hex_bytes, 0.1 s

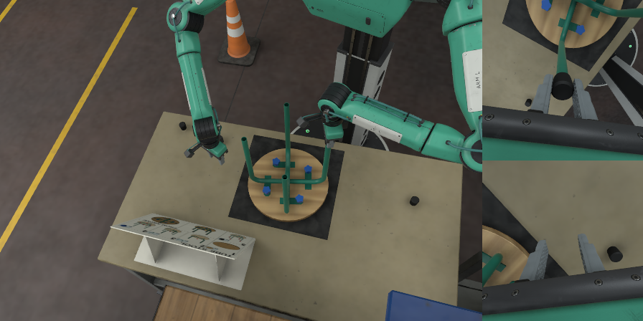R -250 1316 748, 1 100 0, -75 1 66, 43. L 149 1093 665, 0 100 1, -6 -1 100, 27. Base. Camera 1431, -10 87 48, 99 12 0

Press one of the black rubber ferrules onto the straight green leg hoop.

8008008008008008009CF7FD8048047FC7FA8039DB800800800
